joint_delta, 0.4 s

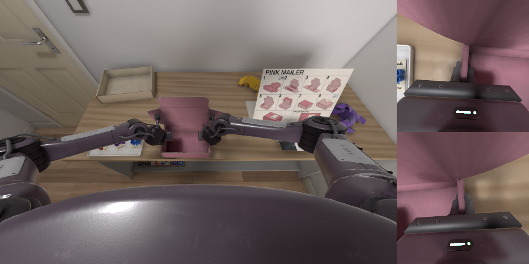R joints 58 27 -95 92 -49 -53 137, 490 -55 868, 47 -1 -88, -1 -100 1, 9. L joints 50 50 -88 102 -36 -46 115, 488 183 868, 46 -1 -89, -1 -100 0, 9. Torso joints 858. Base. Head 0 60. Camera 123 1 1552, 50 0 -87, 0 -100 0

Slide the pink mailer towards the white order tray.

R502497497494502505492491 L500499500492507503497491 B508506501
